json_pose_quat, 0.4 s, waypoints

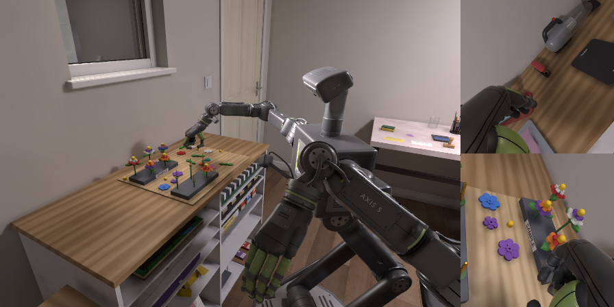R 499 -450 114, 0 0 -100, 96 28 0, 13, tips 17 27 107, 18 67 108, 7 43 74, -10 41 66, -22 39 59. L 335 454 236, 0 0 -100, -77 -64 0, 96, tips 15 12 123, 21 -106 124, 4 -106 125, -13 -107 122, -28 -104 102. Base. Camera 449 826 637, -10 -91 -40, -99 10 1
{"right": {"position": [0.499, -0.450, 0.114], "rotation": [0.000, -0.600, -0.800, 0.000], "gripper": 0.013, "thumb": [0.017, 0.027, 0.107], "index": [0.018, 0.067, 0.108], "middle": [0.007, 0.043, 0.074], "ring": [-0.010, 0.041, 0.066], "little": [-0.022, 0.039, 0.059]}, "left": {"position": [0.335, 0.454, 0.236], "rotation": [0.001, -0.906, 0.424, 0.000], "gripper": 0.096, "thumb": [0.015, 0.012, 0.123], "index": [0.021, -0.106, 0.124], "middle": [0.004, -0.106, 0.125], "ring": [-0.013, -0.107, 0.122], "little": [-0.028, -0.104, 0.102]}, "base": [0.000, 0.000, 0.000]}

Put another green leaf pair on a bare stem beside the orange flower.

{"right": {"position": [0.527, -0.522, 0.035], "rotation": [0.001, -0.406, -0.914, 0.000], "index": [0.017, 0.067, 0.108], "ring": [-0.010, 0.041, 0.065], "little": [-0.021, 0.039, 0.059]}, "left": {"position": [0.336, 0.454, 0.236]}}
